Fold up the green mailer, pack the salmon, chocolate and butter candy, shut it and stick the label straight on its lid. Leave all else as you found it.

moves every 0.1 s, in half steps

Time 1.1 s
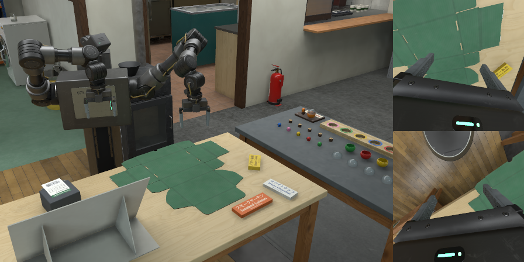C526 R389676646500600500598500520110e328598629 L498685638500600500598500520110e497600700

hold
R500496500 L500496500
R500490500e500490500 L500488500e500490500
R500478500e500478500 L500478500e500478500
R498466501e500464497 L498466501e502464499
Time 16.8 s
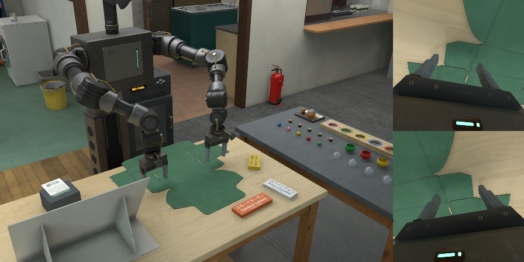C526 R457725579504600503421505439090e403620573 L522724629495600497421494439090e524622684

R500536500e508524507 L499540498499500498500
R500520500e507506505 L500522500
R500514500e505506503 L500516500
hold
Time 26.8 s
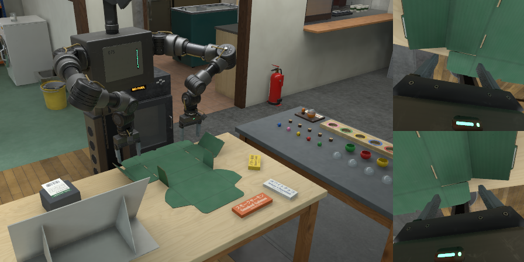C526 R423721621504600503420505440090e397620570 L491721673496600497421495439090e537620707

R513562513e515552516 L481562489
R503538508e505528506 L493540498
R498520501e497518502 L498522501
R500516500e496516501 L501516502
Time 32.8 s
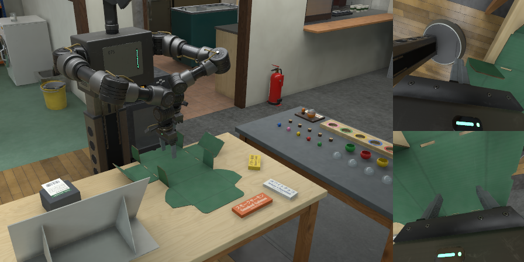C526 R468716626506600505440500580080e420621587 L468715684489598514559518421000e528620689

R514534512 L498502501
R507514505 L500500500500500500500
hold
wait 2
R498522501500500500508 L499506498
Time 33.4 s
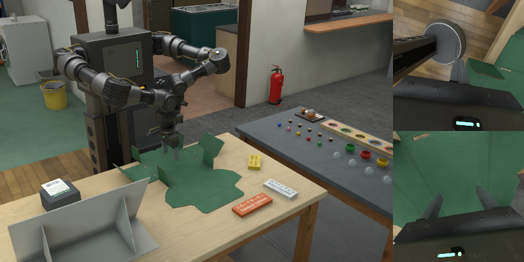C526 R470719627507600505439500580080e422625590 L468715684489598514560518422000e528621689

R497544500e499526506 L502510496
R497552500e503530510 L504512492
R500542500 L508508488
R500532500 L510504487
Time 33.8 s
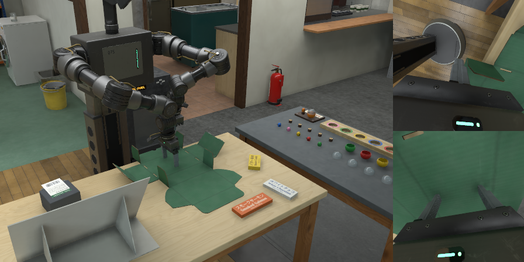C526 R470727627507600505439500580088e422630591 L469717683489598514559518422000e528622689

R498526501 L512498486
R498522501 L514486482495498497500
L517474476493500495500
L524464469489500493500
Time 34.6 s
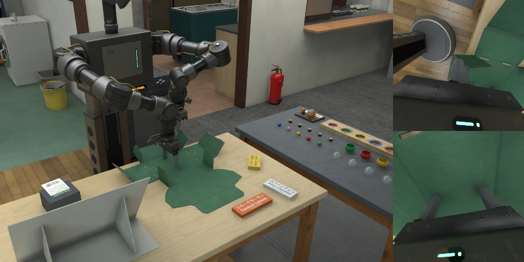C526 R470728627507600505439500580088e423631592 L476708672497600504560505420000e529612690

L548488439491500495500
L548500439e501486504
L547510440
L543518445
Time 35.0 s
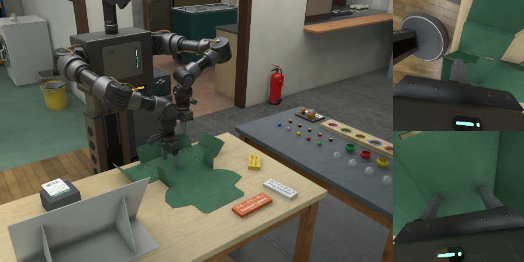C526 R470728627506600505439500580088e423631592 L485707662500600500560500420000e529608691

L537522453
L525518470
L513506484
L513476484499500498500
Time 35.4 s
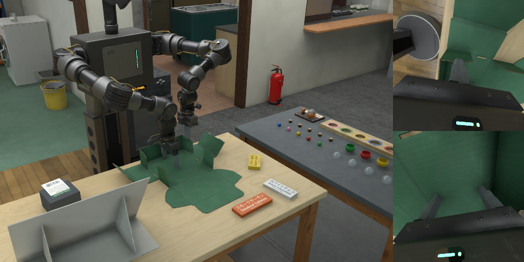C526 R470728627506600505439500580088e423631592 L489709656499600500560501420000e529610690

L523452471496500495500
L544450442493500495500
L560466422493500495500
L572484404495500497500e484480480
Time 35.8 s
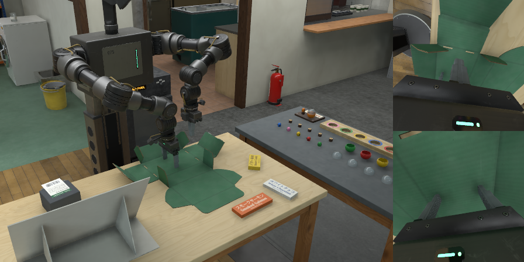C526 R470728627506600505439500580088e423631592 L496701647502600497560496420000e529604690

L577494401493500495500
L577500398493500495500
L579502399492500493500
L577508401493500495500
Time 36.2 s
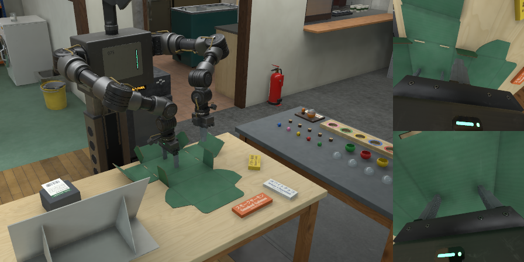C526 R470728627506600505439500580088e423631592 L511700628505600493560491421000e524604684

L572518404493500495500
L560548422492500493500
L543578445492500493500e469560464
L523592474493500495500e479560481
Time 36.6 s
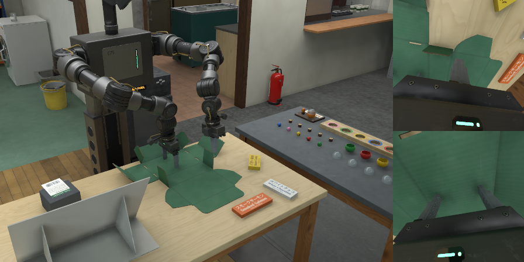C526 R470728627507600505439500580088e423631592 L522707613509599489560486421000e517611675

L508584494495500497500
L495556509
L488524517496500498500
L486490521495500497500
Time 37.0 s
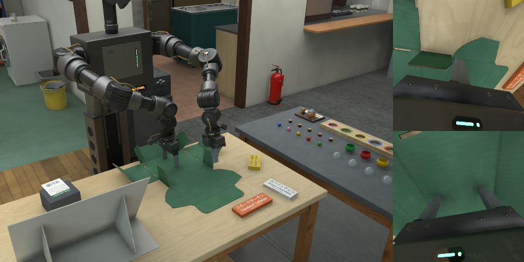C526 R470728627506600505439500580088e423630592 L522718613511598486560483422000e517618675

L485472522492500493500
L480462526489500493500
L475458533487500490500
L468460543487500490500
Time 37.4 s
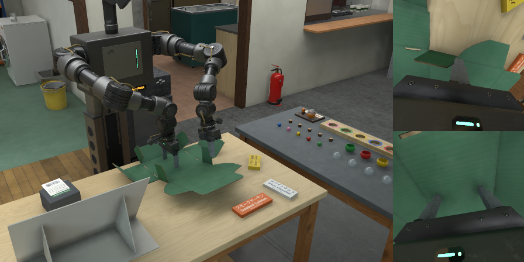C526 R470728627506600505439500580088e423630592 L518712618516596479558474423000e524613682

L463466550487500490500
L459476555487500490500
L459486555487500490500e515486522
L459498555487500490500e508496514
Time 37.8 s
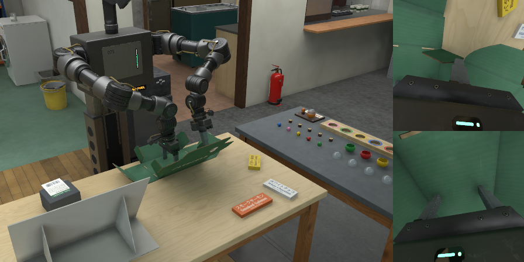C526 R470728627506600505439500580088e423630592 L511705628524592469556461427000e528608689

L461508551488500492500e502504506
L465514546489500493500
L470518539492500493500
L476522531493500495500
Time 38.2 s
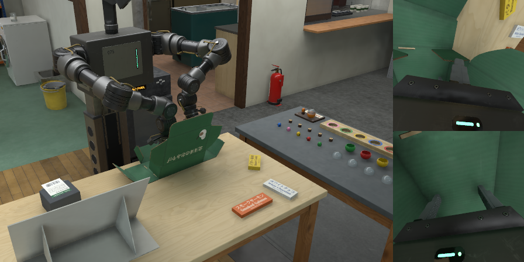C526 R470728627506600505439500580088e423630592 L504706637529587461553452431000e528610689

R498516501502500499485 L485522522495500494500
R494488502 L493520513498500497500
R488450504500500500466 L498518504
R478410505498500501500
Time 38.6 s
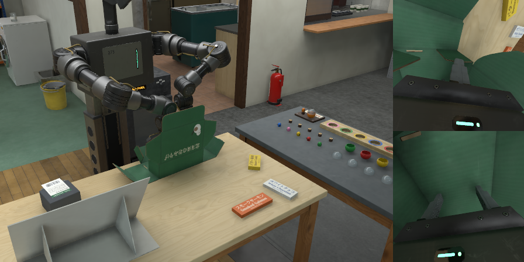C526 R469725628506600505439500580071e422629590 L502709640531586459552448432000e527613688

R467390506498500504463e493420478 L502512499
R441400503498500504500e477424467
R420414499498500504473e469422464
R400430500498500504500e461426464
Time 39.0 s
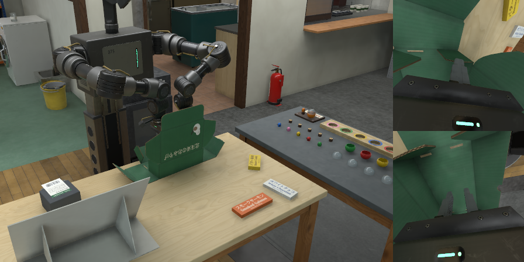C526 R458706629505600503439500580020e418614584 L502709640531586459552448432000e527613688

R394440505498500504480e467420475
R387458518498500507500e476436483
R388476533e492462499
R389506547498500507500
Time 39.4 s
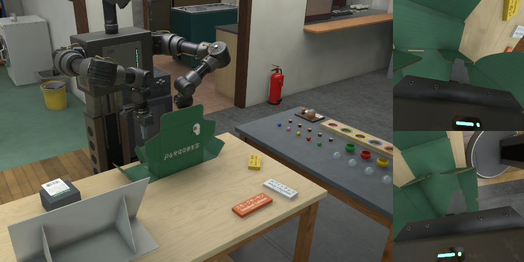C526 R438697632503600502440500580000e413602581 L501709640531586459552448432000e527613688

R400528548
R432552531498500504500
R468566508498500504500
R490552497
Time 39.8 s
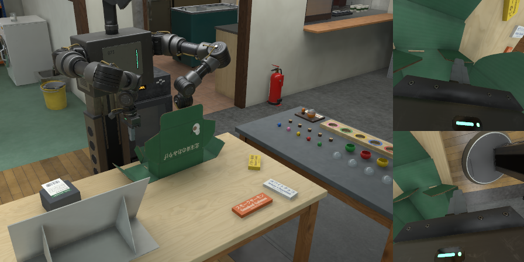C526 R424705638501600500440500580000e417611584 L502709640531586459552448432000e527613688

hold
hold
hold
hold
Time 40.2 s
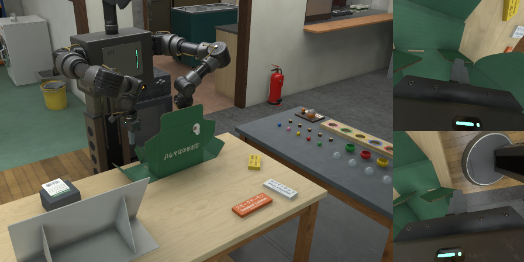C526 R423708638500600500440500580000e417614583 L502709640531586459552448432000e527613688

hold
R503502498
hold
hold
R502500499
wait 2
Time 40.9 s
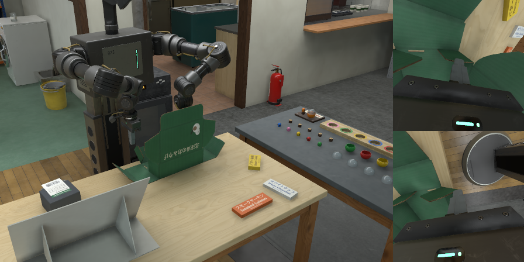C526 R424708638500600500440500580000e417614583 L502709640531586459552448432000e527613688

R515502480
R530502464500502500500
R538496452
R539492449 L503508498
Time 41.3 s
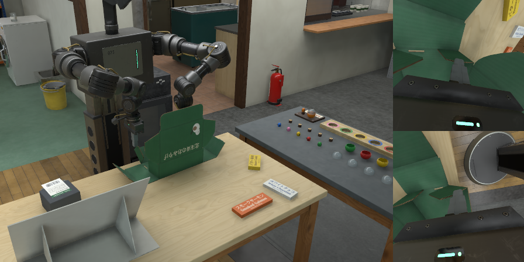C526 R429707631500600500440500580000e413613580 L502709640531586459552448432000e527613688

R541494445
R541502445e474488480
R539512449
R535518451
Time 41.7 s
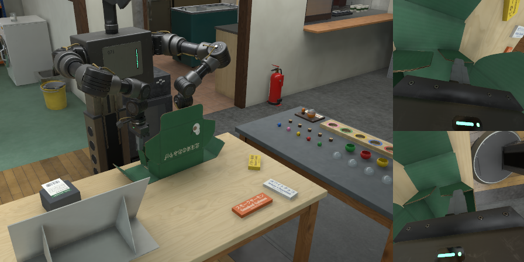C526 R436707621500600500440500580000e408610576 L502709640531586459552448432000e527613688

R529520462
R522520470500500500513
R517514476499500498500
R514510482498500497533
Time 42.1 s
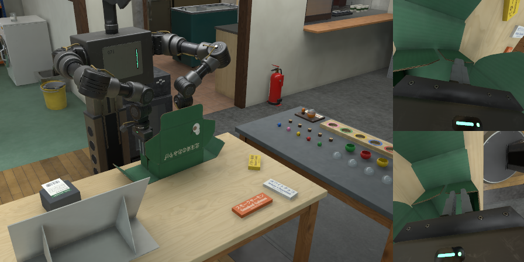C526 R441709616500600500440501580019e406611575 L502709640531586459552448432000e527613688

R514508482495500497500
R514508479493500495533
R519508475493500495500
R519508475493500495520
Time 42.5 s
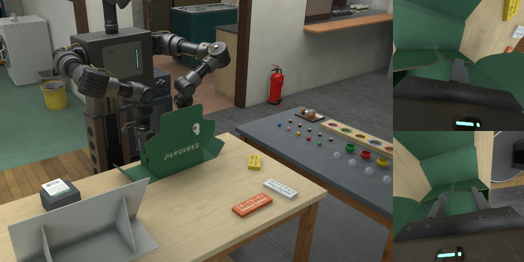C526 R444709611503600497440505580066e406611575 L502709640531586459552448432000e527613688

R515506478493500495500
R512506483
R507508489502500503500
R503510495509500508500 L503502498
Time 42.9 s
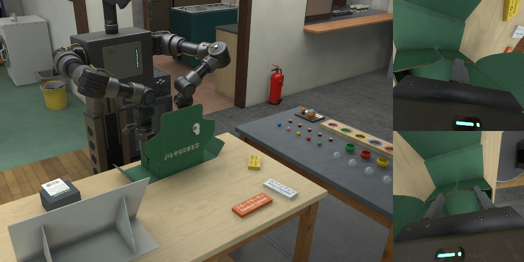C526 R445709609502600497440504580070e405611574 L502709640531586459552448432000e527613688

R502514499509500508500 L504476502500502500500
R503516500505500503500 L506444508502512499500
R511518507 L516422520507540492500e537432565
R518516514 L527424534511570488500e561438622
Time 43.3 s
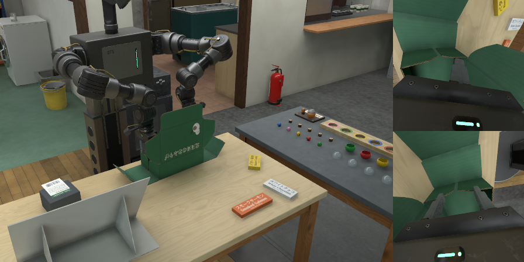C526 R446709609500600500440500580069e405612575 L503698643527586456539449423000e530606693

R520516515 L543462545512582486500
L555502551506582485500
L561532554503576485500
L562538553499576483500
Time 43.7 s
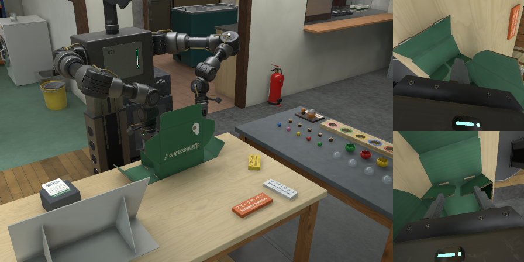C526 R449710611500600500440500580069e408612576 L513698653511586450490451413000e543608724

R499516498 L561540554495578481500
L563544557491580479500e502538647
Re504504502 L568550561486584476500e490534626
L561562554486576476500e488534588
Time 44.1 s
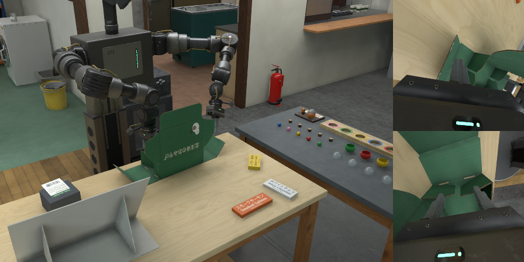C526 R449710611500600500440500580069e408612576 L525707664495582443441451435000e544616752

L540582535489550483500e491544537
L510594510e497550490
L483580485499506498500
L470556475
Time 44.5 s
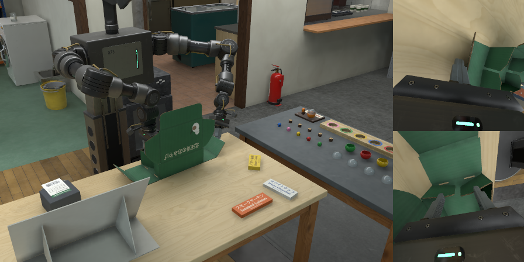C526 R449710611500600500440500580069e408611576 L526722666490581442429453447000e543625754

L477528480
hold
L500502497
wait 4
L502502496
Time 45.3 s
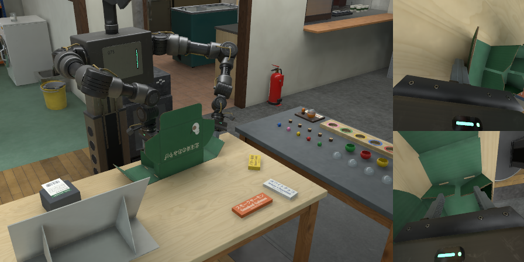C526 R449710611500600500440500580069e408611576 L524725664490581442429453447000e543627751

L503502495
hold
hold
hold
L485502484500498500510
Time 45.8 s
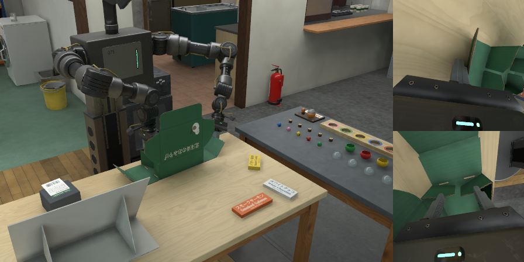C526 R449710611500600500440500580069e408611576 L524725664490581442429453447000e543627751

L470502472500498500514
L469496471500498500500
L484488482502498499518
L490476487
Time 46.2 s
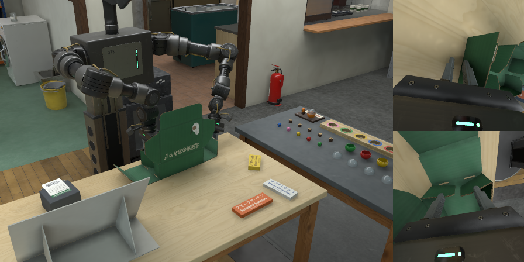C526 R449710611500600500440500580069e408611576 L520724660491581442430453446024e543628747

L490468487500500500508
L485460484
L479456481
L469454474e504472476
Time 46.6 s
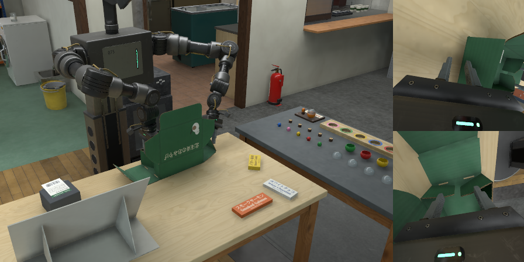C526 R448710611500600501440499580071e408611576 L517717658492581442430453446031e543625747

L461456467
L456464464
L452470459
L449480459
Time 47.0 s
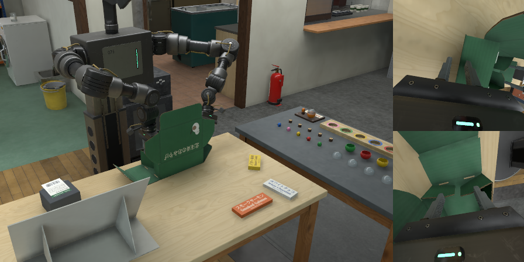C526 R449710611500600500440500580069e408611576 L509709652491581441430453446032e544621739

L449488459501500502503
L453496460
L456502464500502500512
L465508469
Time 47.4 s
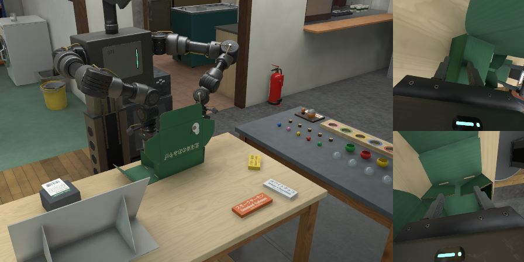C526 R449710611500600500440500580069e408611576 L500707645491581441430453446045e543621729

L472510474500500500516e492506458
L479516481
L485522484502500499506
L490532490506500495500
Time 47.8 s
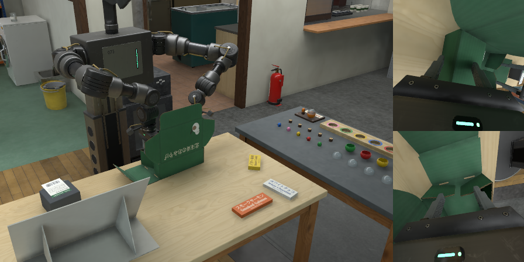C526 R449710611500600500440500580069e408611576 L495710641491580441430453446065e542623722

L494536492511500488494
L496536495517500479500
L500534497520500474486
L503530498522500473500
